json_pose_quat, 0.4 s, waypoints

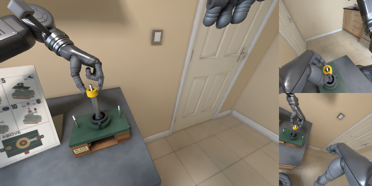R 304 -88 386, -3 0 -100, 100 0 -3, 96, tips 15 -12 123, 21 106 124, 4 106 125, -13 107 122, -28 104 102. L 493 148 214, -44 -14 -89, -30 95 0, 13, tips 15 -27 124, 15 -65 125, 7 -45 63, -10 -42 56, -22 -42 51. Base. Head 0 17. Camera 216 1 367, 86 0 -52, 0 -100 0
{"right": {"position": [0.304, -0.088, 0.386], "rotation": [0.009, -0.707, -0.707, 0.009], "gripper": 0.096, "thumb": [0.015, -0.012, 0.123], "index": [0.021, 0.106, 0.124], "middle": [0.004, 0.106, 0.125], "ring": [-0.013, 0.107, 0.122], "little": [-0.028, 0.104, 0.102]}, "left": {"position": [0.493, 0.148, 0.214], "rotation": [0.234, 0.150, -0.960, 0.034], "gripper": 0.013, "thumb": [0.015, -0.027, 0.124], "index": [0.015, -0.065, 0.125], "middle": [0.007, -0.045, 0.063], "ring": [-0.010, -0.042, 0.056], "little": [-0.022, -0.042, 0.051]}, "base": [0.000, 0.000, 0.000], "head": [-0.001, 0.297]}

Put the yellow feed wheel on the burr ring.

{"left": {"position": [0.493, 0.149, 0.183], "rotation": [0.236, 0.149, -0.960, 0.034], "gripper": 0.000, "thumb": [0.016, -0.041, 0.120], "index": [0.017, -0.052, 0.121], "ring": [-0.010, -0.042, 0.057], "little": [-0.021, -0.042, 0.050]}, "head": [0.000, 0.299]}
